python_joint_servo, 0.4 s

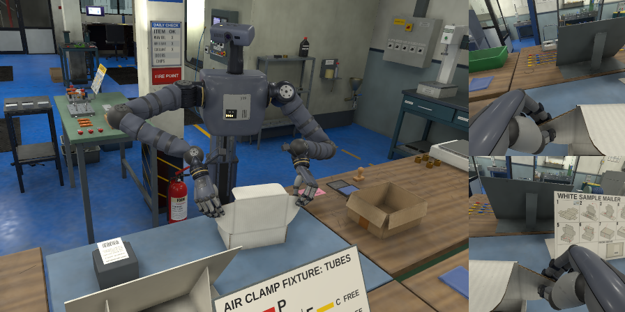R joints 82 54 -105 114 26 -46 115, 571 -154 170, 20 46 -86, 96 -26 8, 0, tips 15 39 124, 22 52 125, 4 53 125, -13 50 121, -27 51 109. L joints 27 39 -40 121 14 -75 86, 544 143 170, 28 -42 -86, -90 -43 -9, 0, tips 15 -39 124, 20 -52 125, 5 -53 126, -13 -49 122, -27 -49 110. Torso joints 813. Base. Camera 1582 -393 851, -88 24 -41, 23 97 6
right.servo_j([1.439, 0.947, -1.839, 1.991, 0.449, -0.796, 2.005])
right.gripper.move(0.000)
right.move_thumb(0.015, 0.039, 0.124)
right.move_index(0.022, 0.052, 0.125)
right.move_middle(0.004, 0.053, 0.125)
right.move_ring(-0.013, 0.050, 0.121)
right.move_little(-0.027, 0.051, 0.109)
left.servo_j([0.479, 0.678, -0.707, 2.119, 0.245, -1.314, 1.508])
left.gripper.move(0.000)
left.move_thumb(0.015, -0.039, 0.124)
left.move_index(0.020, -0.052, 0.125)
left.move_middle(0.005, -0.053, 0.126)
left.move_ring(-0.013, -0.049, 0.122)
left.move_little(-0.027, -0.049, 0.110)
torso.move(0.813)
base.move(0.000, 0.000, 0.000)

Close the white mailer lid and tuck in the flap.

right.servo_j([1.358, 0.866, -1.794, 2.130, 0.318, -1.175, 2.270])
right.move_thumb(0.016, 0.049, 0.121)
right.move_index(0.021, 0.047, 0.123)
right.move_middle(0.004, 0.050, 0.124)
right.move_ring(-0.012, 0.050, 0.121)
left.servo_j([0.444, 0.524, -0.784, 2.187, -0.035, -1.589, 1.679])
left.move_thumb(0.016, -0.048, 0.121)
left.move_index(0.020, -0.047, 0.123)
left.move_middle(0.005, -0.049, 0.124)
left.move_ring(-0.012, -0.047, 0.121)
left.move_little(-0.027, -0.050, 0.109)
torso.move(0.814)
